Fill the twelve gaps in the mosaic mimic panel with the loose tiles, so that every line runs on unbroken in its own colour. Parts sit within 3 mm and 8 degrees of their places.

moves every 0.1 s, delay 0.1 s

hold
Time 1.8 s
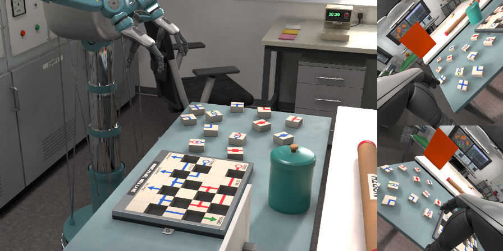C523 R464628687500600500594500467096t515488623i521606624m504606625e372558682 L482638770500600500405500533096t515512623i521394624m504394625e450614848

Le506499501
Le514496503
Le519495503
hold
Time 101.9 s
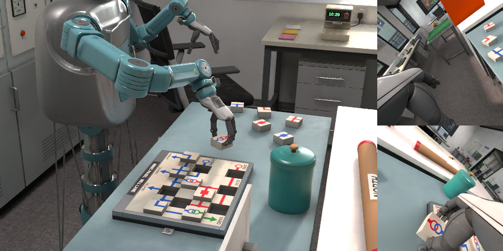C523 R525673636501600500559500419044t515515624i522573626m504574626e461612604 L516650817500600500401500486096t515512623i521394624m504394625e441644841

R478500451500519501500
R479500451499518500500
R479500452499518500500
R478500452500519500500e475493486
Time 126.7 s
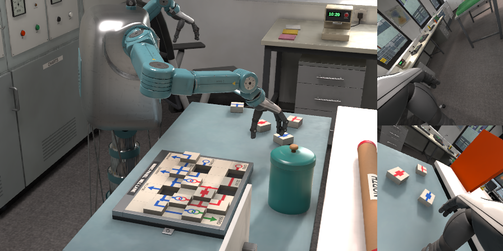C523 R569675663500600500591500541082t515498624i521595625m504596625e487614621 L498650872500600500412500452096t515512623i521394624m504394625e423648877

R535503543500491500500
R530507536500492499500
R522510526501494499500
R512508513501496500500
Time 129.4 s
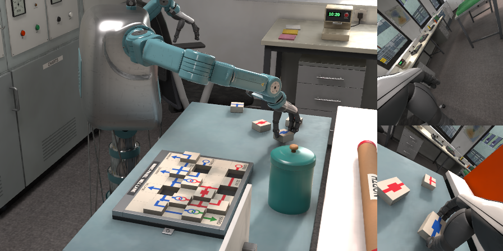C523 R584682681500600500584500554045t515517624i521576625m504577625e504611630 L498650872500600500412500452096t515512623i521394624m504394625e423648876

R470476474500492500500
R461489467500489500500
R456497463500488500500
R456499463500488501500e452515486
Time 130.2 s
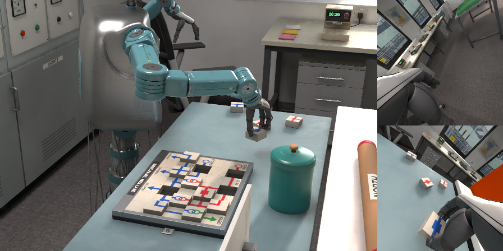C523 R552673654500600500564500577044t515516624i520575625m504576626e468622618 L498650872500600500412500452096t515512623i521394624m504394625e423648877

R456500462500488501500
R456500462500488501500
R456501462499488501500
R457501462499488501500e474508505
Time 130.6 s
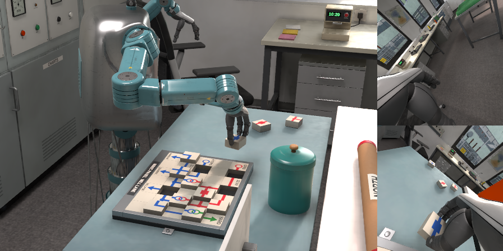C523 R534673638501600500550499587044t515516624i520575625m504576626e453626619 L498650872500600500412500452096t515512623i521394624m504394625e423648877

R457501462500488501500e479507505
R458502463500488501500e481505505
R464506468500490501500
R473509476499493501500
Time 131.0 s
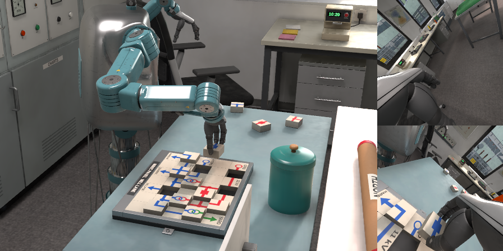C523 R517674623501600501534499594044t515516624i520575625m504576626e445629621 L498650872500600500412500452096t515512623i521394624m504394625e423648877

R485506487499496501500
R495502495
hold
hold
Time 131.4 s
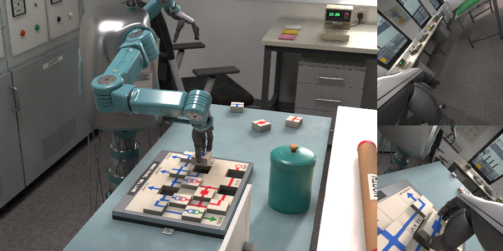C523 R511676618500600500529500596044t515516624i520575625m504576626e444629621 L498650872500600500412500452096t515512623i521394624m504394625e423648877

hold
R500507499500499499500
R501514499
R501515499500499499500
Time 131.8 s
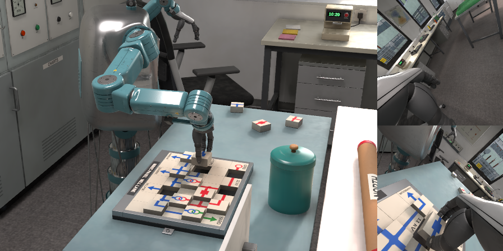C523 R511678618500600500529500596044t515516624i520575625m504576626e444629621 L498650872500600500412500452096t515512623i521394624m504394625e423648877

R501513500
R500512500
R500512500
R501509500
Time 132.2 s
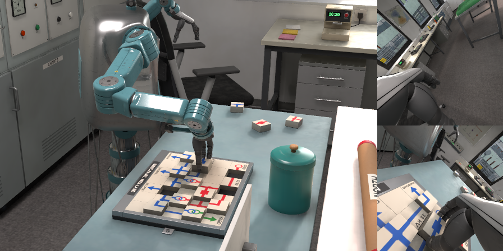C523 R512683617501600500528500596044t515516624i520575625m504575626e444630621 L498650872500600500412500452096t515512623i521394624m504394625e423648877

hold
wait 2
Rt500518497i500488498m501494499
R501501500t500501500i500499500m500499500
Rt500499500i500501500m500501500
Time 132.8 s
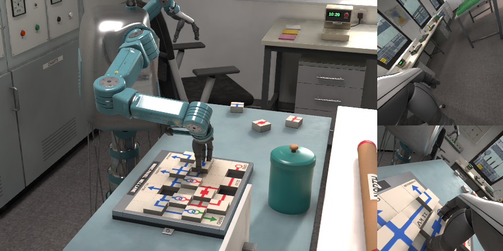C523 R512684617501600500528500596046t516514625i521575625m504576626e445630621 L498650872500600500412500452096t515512623i521394624m504394625e423648877

R500498500t500499500i500502500m500502500
R499489500500501500500t500499500i500502500m500503500
R498481501500501501500t500498500i500503500m500503500
R498485501t500497500i500504500m500504500
Rt500499500i500503500m500502500
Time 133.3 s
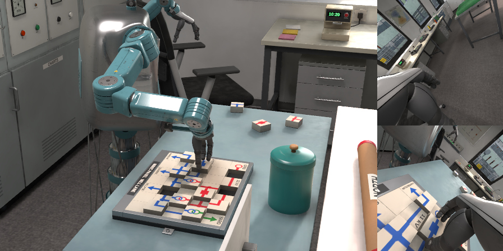C523 R511679618501600500529500596051t516512625i521578625m504579626e444629621 L498650872500600500412500452096t515512623i521394624m504394625e423648877

Rt500501500i500501500
R500500500
hold
hold
R500502500t500503500i500497500m500496500
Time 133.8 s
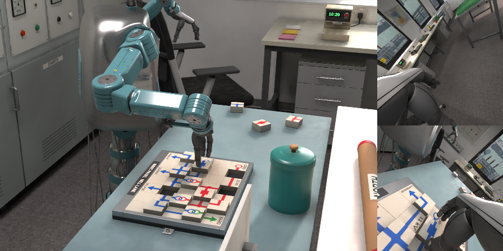C523 R511678618500600500529500596053t516512625i521580625m504581626e444629621 L498650872500600500412500452096t515512623i521394624m504394625e423648877

R500503500t500508500i500492500m500491500
R500503500t499512500i500488500m500487500
R500502500500501500500t499512500i500488500m500492500
R500502500t500506500i500494500m500494500
